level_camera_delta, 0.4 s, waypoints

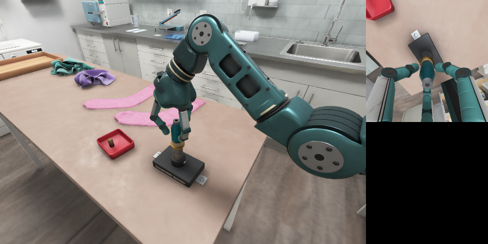R -21 304 373, 1 100 0, 100 -1 -9, 40, tips 0 -28 153, 25 14 153, -24 14 152. Base. Camera 460, -1 60 80, 100 2 0

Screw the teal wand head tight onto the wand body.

R499499502499401500501t500500500i500500500m499501500 B500500500
